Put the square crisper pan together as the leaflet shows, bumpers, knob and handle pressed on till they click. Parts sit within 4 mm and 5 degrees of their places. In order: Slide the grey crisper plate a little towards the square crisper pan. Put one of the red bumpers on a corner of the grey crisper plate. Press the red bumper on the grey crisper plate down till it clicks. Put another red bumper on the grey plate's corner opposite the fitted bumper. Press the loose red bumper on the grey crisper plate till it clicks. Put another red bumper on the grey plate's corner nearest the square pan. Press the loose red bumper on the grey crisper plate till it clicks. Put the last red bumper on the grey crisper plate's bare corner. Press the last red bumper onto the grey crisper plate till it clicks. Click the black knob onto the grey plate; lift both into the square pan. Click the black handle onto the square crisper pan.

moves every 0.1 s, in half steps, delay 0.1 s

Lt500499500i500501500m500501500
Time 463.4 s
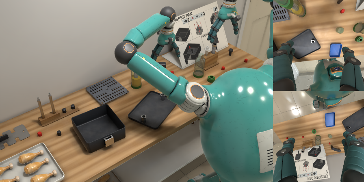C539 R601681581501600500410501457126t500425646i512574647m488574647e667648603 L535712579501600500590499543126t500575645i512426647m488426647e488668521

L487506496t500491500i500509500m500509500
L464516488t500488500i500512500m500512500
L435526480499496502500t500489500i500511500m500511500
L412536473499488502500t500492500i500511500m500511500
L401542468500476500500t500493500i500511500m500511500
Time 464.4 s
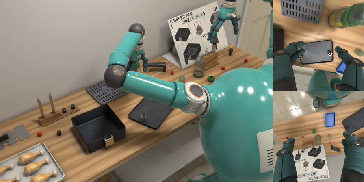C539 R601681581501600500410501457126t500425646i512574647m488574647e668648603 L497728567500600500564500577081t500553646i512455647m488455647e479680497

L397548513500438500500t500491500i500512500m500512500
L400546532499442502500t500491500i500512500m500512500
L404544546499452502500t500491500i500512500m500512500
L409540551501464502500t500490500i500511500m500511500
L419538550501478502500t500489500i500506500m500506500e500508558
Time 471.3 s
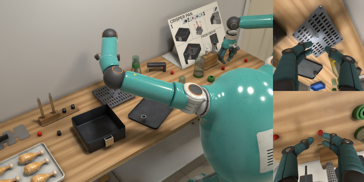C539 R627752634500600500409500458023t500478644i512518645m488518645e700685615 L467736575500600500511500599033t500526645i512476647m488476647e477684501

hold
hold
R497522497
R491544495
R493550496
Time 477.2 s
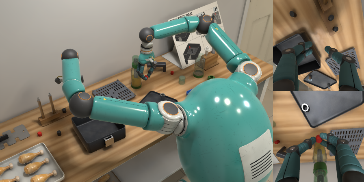C539 R509737575500600500418500442008t500485645i512511646m488512646e581676598 L427737530500600500494500600033t500526645i512476647m488476647e451683458

hold
hold
hold
hold
hold
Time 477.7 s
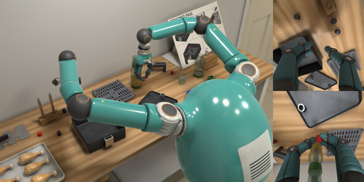C539 R507737574500600500419500441008t500485645i512511646m488512646e578676597 L426736528500600500493500600033t500526645i512476647m488476647e450683456

R481520495
R459538491
R446550487500498500500
R446552487
R463546490
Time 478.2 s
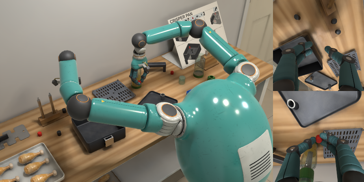C539 R500744572500600500419500441008t500485645i512511646m488512646e571681594 L426736527500600500493500600033t500526645i512476647m488476647e449683456

R483534495
R494518498
hold
hold
hold
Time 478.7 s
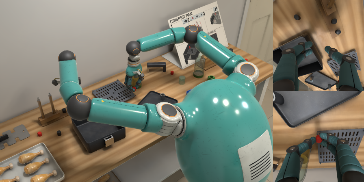C539 R494752570500600500420500441008t500485645i512511646m488512646e566686592 L426736527500600500493500600033t500526645i512476647m488476647e449683456

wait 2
R502514499
R505528497e499504502
R502532499
R501524498
R501516498
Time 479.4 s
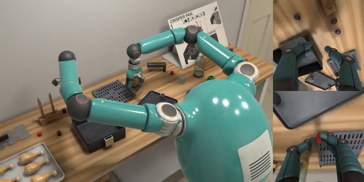C539 R495756570500600500420500441008t500485645i512511646m488512646e566687592 L426737527500600500493500600033t500526645i512476647m488476647e449684456

R500512500
hold
hold
hold
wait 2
Rt500505498i500497499m500496498
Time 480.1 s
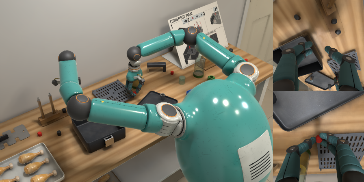C539 R495759569500600500420500441008t500485645i512511646m488512646e566689593 L426736527500600500493500600033t500526645i512476647m488476647e449683456

Rt500501500i500499500m500499500
Rt500498500i500501500m500501500
Rt500497500i500503500m500503500
hold
hold
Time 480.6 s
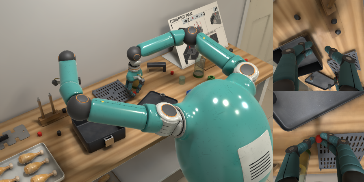C539 R495759570500600500420500441013t500483645i512513647m488514647e566689593 L426736527500600500493500600033t500526645i512476647m488476647e449683456

Rt500501500i500503500m500502500
Rt500501500m500502500
R500490500t500500501
R500472500t500499500
R493466496i500501500
R483478487
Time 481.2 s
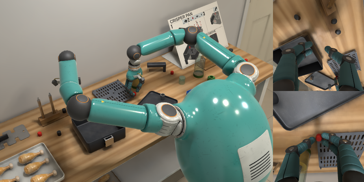C539 R495756570500600500420500441017t500482646i512516647m488517647e566688592 L426736527500600500493500600033t500526645i512476647m488476647e449683456

R478496483
R484506489
R493514496
R498520499
R500526500
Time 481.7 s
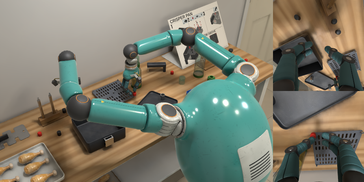C539 R491755567500600500420500441018t500482645i512517647m488517647e563688589 L426736527500600500493500600033t500526645i512476647m488476647e449683456

R500530500
R500534500t500499501
R498534499t500499502
R496526499t500498503
R497514497t500497504e498500499
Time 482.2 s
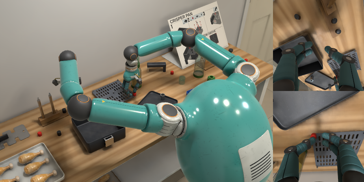C539 R491757567500600501419501441016t500484643i512517647m488517647e562689589 L426736527500600500493500600033t500526645i512476647m488476647e449683456

R497502497
R499490498t500497504
R500488500
R502490501t500499500
R502496501t500501498
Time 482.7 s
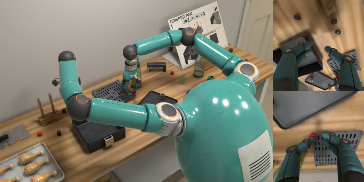C539 R491755567500600500420500441019t500480648i512517647m488517647e562688589 L426737527500600500493500600033t500526645i512476647m488476647e449683456

hold
Rt500501499
R500486500 L487504486
R500462500 L465512463500496500500
R501442498 L436520438500482500500
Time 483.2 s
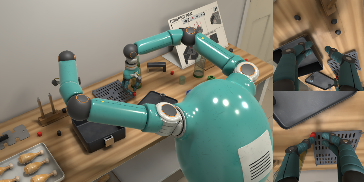C539 R491753567500600500420500441018t500481646i512517647m488517647e563687589 L425737526500600500493500600033t500526645i512476647m488476647e449684455

R499432498 L413526419500462500500
R500440500e500466485 L401530408500446500500
R500456500 L402530404500440500500
R500474500 L404528427499448502500
R500490500 L403524469499464502500
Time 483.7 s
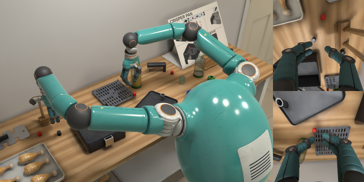C539 R491738567500600500419500441018t500482646i512517647m488517647e564679586 L402743505501600500457500590033t500526645i512476647m488476647e450687447

L421526501499480502500
L456532510e488512549
L483528508e493504525
hold
L499504502500500500500
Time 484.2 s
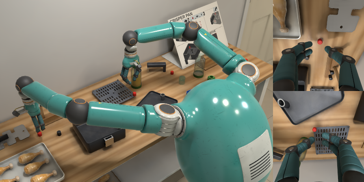C539 R491737567500600500419500441018t500482646i512517647m488517647e564679586 L385751502500600500442500581033t500526645i512476647m488476647e447691459

hold
hold
hold
hold
L495522505
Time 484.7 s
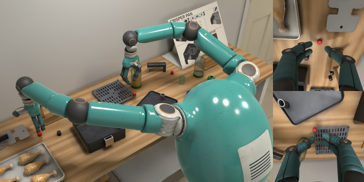C539 R491737567500600500419500441018t500482646i512517647m488517647e564679586 L385751502500600500442500581033t500526645i512476647m488476647e447691459

L490544507
L492550506
L498542501
L500530500
L500518500
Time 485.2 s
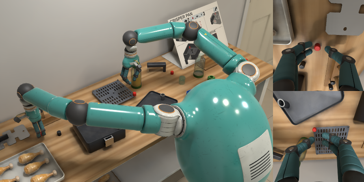C539 R491737567500600500419500441018t500482646i512517647m488517647e564679586 L384762503500600500442500581033t500526645i512476647m488476647e446695461

L500508500
hold
L500502500
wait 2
L502500501t500496500i500505500m500505500
L502496501
Lt500495500m500505500
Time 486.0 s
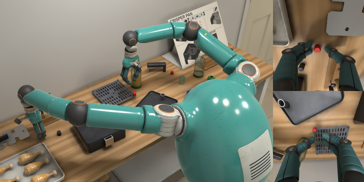C539 R491737567500600500419500441018t500482646i512517647m488517647e564679586 L384763503500600500442500581031t500525645i512477646m488477647e446696461

Lt500495500i500505500m500505500
Lt500496500i500505500m500505500
Lt500496500i500505500m500505500
Lt500496500i500505500m500505500
Lt500496500i500505500m500505500
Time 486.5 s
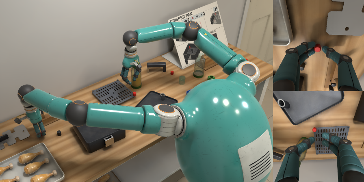C539 R491737567500600500419500441018t500482646i512517647m488517647e564679586 L384763503500600500441500581017t500518645i512484647m488484647e446695461

Lt500496500i500505500m500505500
L502496501t500499500i500501500m500501500
L506474500t500495498i500503498m500503498
L519450499t500491496i500506497m500506497
L553440504500504500500t500489495i500508496m500508496
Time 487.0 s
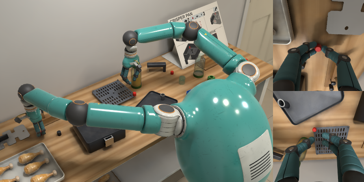C539 R491737567500600500419500441018t500482646i512517647m488517647e564679586 L385760503500600500442500581012t500516646i512487647m488487647e446694460

L585442514500506500500
L598452536500512500500i500508497
L598462565500516500500m500507498
L584472592498520499500
L568480613499522498500e494484565
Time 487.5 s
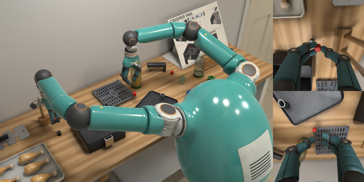C539 R491737567500600500419500441018t500482646i512517647m488517647e564679586 L406746511499600500448499586009t500514645i512488646m488488646e449687449

L557492622501524498500
L553498623500524500500
L556508620500524500500
L558516620501524498500
L556520620502520499500
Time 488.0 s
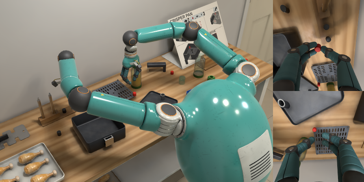C539 R491737567500600500419500441018t500482646i512517647m488517647e564679586 L423744542500600499469500595009t500514645i512488646m488488646e448685472

L552520618502516501500e520508605
L544518610500510500500e529508604
L536518595
L523522565
L513522537502500501500
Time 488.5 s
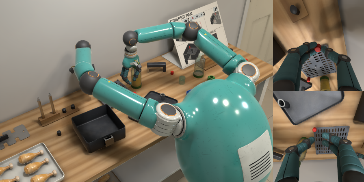C539 R491737567500600500419500441018t500482646i512517647m488517647e564679586 L436749572500600499481501598009t500514645i512488646m488488646e454689500

L504514516
L501506504
hold
hold
hold
L499508504
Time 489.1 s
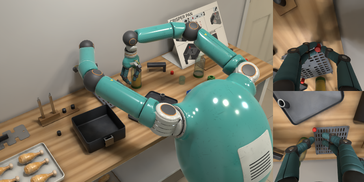C539 R491737567500600500419500441018t500482646i512517647m488517647e564679586 L438753578500600500481500598009t500514645i512488646m488488646e456691505

L500518508
L500522508
L501520504
L500516500
L501512498
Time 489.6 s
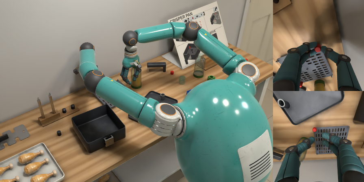C539 R491737567500600500419500441018t500482646i512517647m488517647e564679586 L438757579500600500481500598009t500514645i512488646m488488646e456693506

L498508499
hold
L500500500
hold
hold
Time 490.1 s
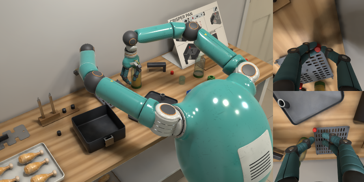C539 R491737567500600500419500441018t500482646i512517647m488517647e564679586 L438758579500600500481500598009t500514645i512488646m488488646e456694506

Lt500493497i500506498m500506497
Lt500498499i500502499m500502499
Lt500501500i500499500m500499500
Lt500502500i500498500m500498500
Lt500502500i500498500m500498500
hold
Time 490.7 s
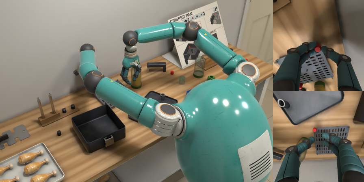C539 R491737567500600500419500441018t500482646i512517647m488517647e564679586 L438758579500600500481500598012t500516645i512486646m488487646e456694506

L500496500m500499500
L500480500t500499500
L501466498t500499500i500499500m500498500
L505470483t500501500i500498500m500498500
L508486471m500498500
